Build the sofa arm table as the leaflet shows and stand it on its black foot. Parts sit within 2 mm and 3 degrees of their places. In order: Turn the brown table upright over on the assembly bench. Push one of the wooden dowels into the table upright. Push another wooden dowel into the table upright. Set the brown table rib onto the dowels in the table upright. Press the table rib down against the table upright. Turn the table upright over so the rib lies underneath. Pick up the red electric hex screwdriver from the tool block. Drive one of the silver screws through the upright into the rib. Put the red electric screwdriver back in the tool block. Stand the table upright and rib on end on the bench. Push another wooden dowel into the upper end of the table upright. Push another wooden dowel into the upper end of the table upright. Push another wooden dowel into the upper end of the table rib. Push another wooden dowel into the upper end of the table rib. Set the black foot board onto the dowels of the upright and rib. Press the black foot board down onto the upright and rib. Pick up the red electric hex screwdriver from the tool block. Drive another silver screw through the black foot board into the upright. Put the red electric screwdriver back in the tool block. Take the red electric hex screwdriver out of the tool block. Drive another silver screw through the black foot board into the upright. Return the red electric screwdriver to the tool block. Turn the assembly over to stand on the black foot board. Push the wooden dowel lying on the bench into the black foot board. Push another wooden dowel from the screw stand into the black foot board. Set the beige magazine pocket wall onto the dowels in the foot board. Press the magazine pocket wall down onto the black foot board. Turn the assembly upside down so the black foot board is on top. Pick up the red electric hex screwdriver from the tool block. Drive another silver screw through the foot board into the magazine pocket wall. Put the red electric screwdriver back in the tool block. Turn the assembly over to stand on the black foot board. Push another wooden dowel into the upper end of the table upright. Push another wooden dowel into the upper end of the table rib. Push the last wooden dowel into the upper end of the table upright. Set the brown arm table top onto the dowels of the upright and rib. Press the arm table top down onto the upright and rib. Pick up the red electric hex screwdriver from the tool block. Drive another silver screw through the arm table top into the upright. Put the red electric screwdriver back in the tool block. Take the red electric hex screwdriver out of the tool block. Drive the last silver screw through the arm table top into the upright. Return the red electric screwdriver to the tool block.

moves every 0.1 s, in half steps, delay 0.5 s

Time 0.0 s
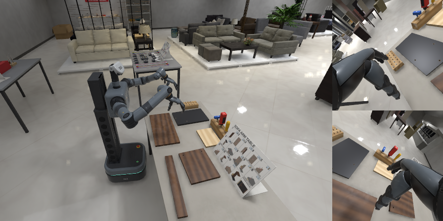C533 R517689549500600500599500510096t517487622i529606624m506607625r482607621e437667482 L509699664501600500401501489096t517513622i529394623m506393625r482393621e425698713

hold
R500496500 L500496500
R500488500e500488500 L500488500e500488500
R500478500e500476500 L500478500e500478500
R498468500e500466500 L498468500e498468500
R498458500e500460500 L498458500e500460500
R500450500e502456502 L500450500e502454500
R500450500e502456502 L500448500e504454499
R500456500e500460500 L500456500e502458500
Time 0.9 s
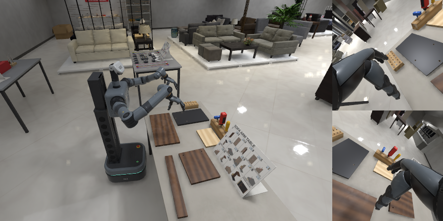C533 R517687549500600500599500510096t517487622i529606624m506607625r482607621e437664482 L509696664501600500401501489096t517513622i529394623m506393625r482393621e425695713

R500460500e500462500 L500460500e500460500
R500458500e500460500 L500460500e500460500
R500460500e500460500 L500462500e500460500
R500460500e500460500 L500460500e500462500
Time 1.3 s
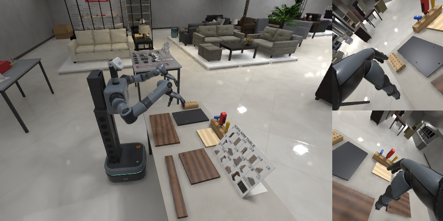C533 R517677549500600500599500510096t517487622i529606624m506607625r482607621e437657482 L509687664501600500401501489096t517513622i529394623m506393625r482393621e425688713

R500462500e500462500 L500462500e500462500
R500464500e500462500 L500464500e498462500
R500460500e500460500 L500460500e500460500
R500460500e500460500 L500458500e500460500
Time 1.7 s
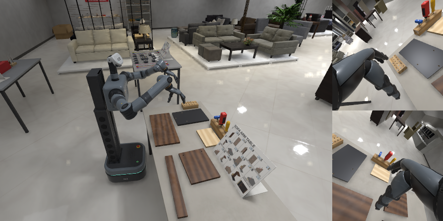C533 R517667549500600500599500510096t517487622i529606624m506607625r482607621e437646482 L509677664501600500401501489096t517513622i529394623m506393625r482393621e426677713

R500460500e498460500 L498460500e500460500
R498464500e498462500 L498466500e498464500
R498462500e500464500 L500462500e500464500
R500464500e500464500 L500462500e500462500
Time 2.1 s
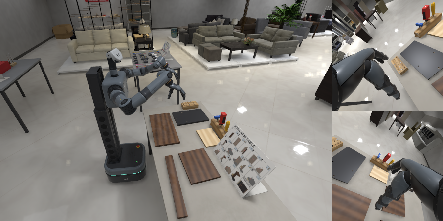C533 R517660549500600500599500510096t517487622i529606624m506607625r482607621e437640482 L509670664501600500401501489096t517513622i529394623m506393625r482393621e426670713

R500462500e500462500 L500462500e500462500
R500464500e500462500 L500464500e500464500
R500464500e500464500 L500464500e500464500
R500470500e498466498 L500470500e498466500
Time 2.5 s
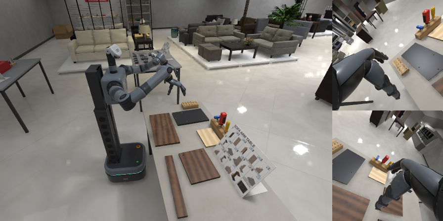C533 R516650549500600500599500510096t517487622i529606624m506607625r482607621e437629482 L509660664501600500401501489096t517513622i529394623m506393625r482393621e426660713

R500478500e498468498 L500478500e494472501
hold
hold
R500500500 L500500500
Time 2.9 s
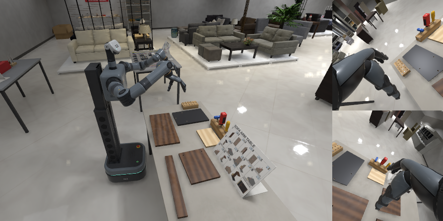C533 R517642549500600500599500510096t517487622i529606624m506607625r482607621e437621482 L509652664501600500401501489096t517513622i529394623m506393625r482393621e426651713

hold
hold
E499500
E486495
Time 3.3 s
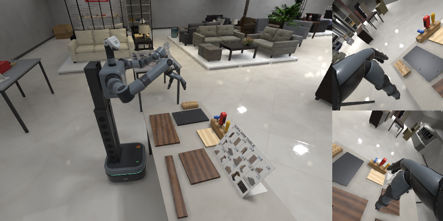C533 R516639549500600500599500510096t517487622i529606623m506607625r482607621e437617482 L509649664501600500401501489096t517513622i529394623m506393625r482393621e425648713

E459487
E430477
E415473
E421475
E448483
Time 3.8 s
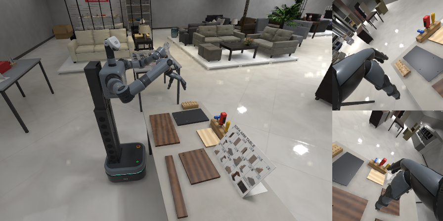C533 R517639549500600500599500510096t517487622i529606623m506607625r482607621e437617482 L509649664501600500401501489096t517513622i529394623m506393625r482393621e425648713

hold
hold
hold
hold
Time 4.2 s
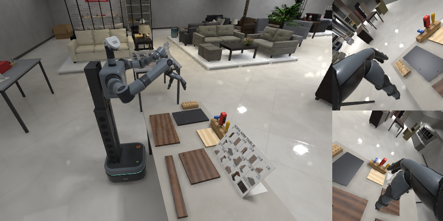C533 R517639549500600500599500510096t517487622i529606623m506607625r482607621e437617482 L509649664501600500401501489096t517513622i529394623m506393625r482393621e425648713

hold
hold
hold
R498500501503500501500
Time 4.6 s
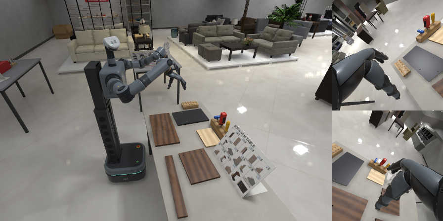C533 R517639549500600500599500510096t517487622i529606623m506607625r482607621e437617482 L509649664501600500401501489096t517513622i529394623m506393625r482393621e425648713

R495502508506500501500
R492506517510500505500
R486508527517502508500
R482508535524504511500e496500498
R477508543530504514500e497500499
R473506550535506518500e495504496
R468506558540508522500e495504496
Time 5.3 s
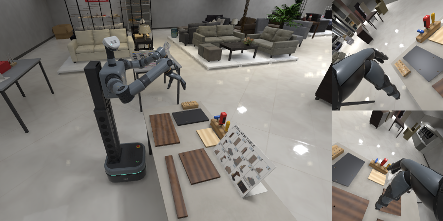C533 R516640551499600503599501510096t517487622i529606623m506607625r482607621e436617481 L509649664501600500401501489096t517513622i529394623m506393625r482393621e425648713

R466502562545510526500e495506496
R464494563549514533500e494508494
R462486564555518539500e496510498
R466478562559522545500e491512494
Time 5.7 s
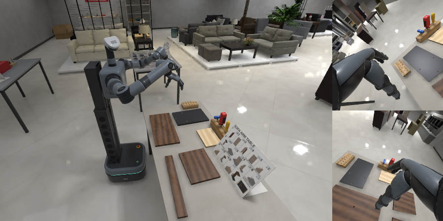C533 R510642561488596526599511508096t517487622i529606623m506607625r482607621e436618481 L509649664501600500401501489096t517513622i529394623m506393625r482393621e425648713

R470470557561526552500e492512495
R478460552562530561500e492508495
R492454543563532567500e491508494
R505452530564536576500e492512495
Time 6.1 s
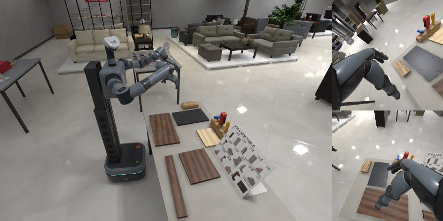C533 R501640577471574560594532505096t517487622i529606623m506607625r482607621e435620480 L509649664501600500401501489096t517513622i529394623m506393625r482393621e425648713

R521454518564540583500e491516494
R535454504563542588500e489510493
R546450487561542587500e487506494
R555442475560542585500e483500492
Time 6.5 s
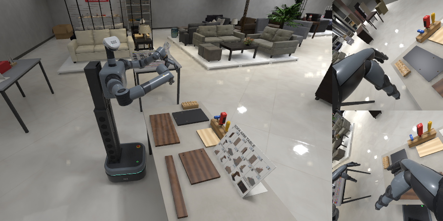C533 R496631588465531588577564508096t517487622i529606623m506607625r482607621e434621480 L509649664501600500401501489096t517513622i529394623m506393625r482393621e425648713

R559442463558540584500e480490491
R563456453557540587500e478488491
R564474448558538589500e478488491
R564498441557538591500e479490492
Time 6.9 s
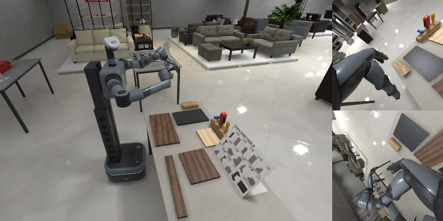C533 R503619591495472596530591529096t517487622i529606623m506607625r482607621e433623479 L509649664501600500401501489096t517513622i529394623m506393625r482393621e425648713

R559520439556536593500e480488494
R548540441553534592500
R537558446551532593500
R526574451551532596500
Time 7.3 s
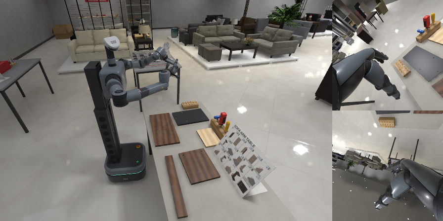C533 R518607582550450571487576564096t517487622i529606623m506607625r482607621e429622477 L509649664501600500401501489096t517513622i529394623m506393625r482393621e425648713

R509584459548532595500
R495592465543532591500
R480594472541530588500e486486500
R472590470536532584500
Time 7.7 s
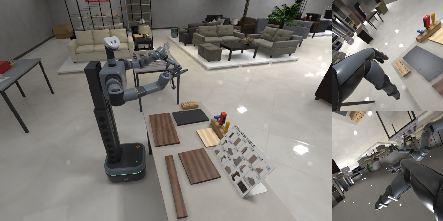C533 R532615568592481535470526592096t517487622i529606623m506607625r482607621e424619476 L509649664501600500401501489096t517513622i529394623m506393625r482393621e425648713

R471582454526534576500
R475566431514536564500
R473550420506536558500
R468540423504532552500
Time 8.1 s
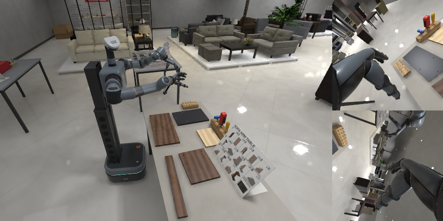C533 R532639558587547514499473596096t517487622i529606623m506607625r482607621e420616475 L509649664501600500401501489096t517513622i529394623m506393625r482393621e425648713

R462532432504530547500
R459526443503526543500
R458518456503522538500
R460512466505520535500
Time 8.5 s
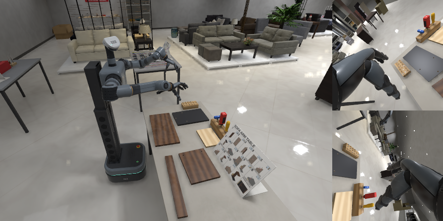C533 R526654546559581505535469588096t517487622i529606623m506607625r482607621e416611475 L509649664501600500401501489096t517513622i529394623m506393625r482393621e425648713

R462508474505518530500
R468504480503514524500e489478509
R472502485503510519500
R478502491503508517500
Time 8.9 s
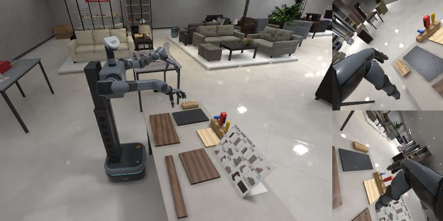C533 R516662531528596498562484577096t517487622i529606623m506607625r482607621e410604476 L509649664501600500401501489096t517513622i529394623m506393625r482393621e425648713

R484498493503506512500
R491500496
hold
R500500500
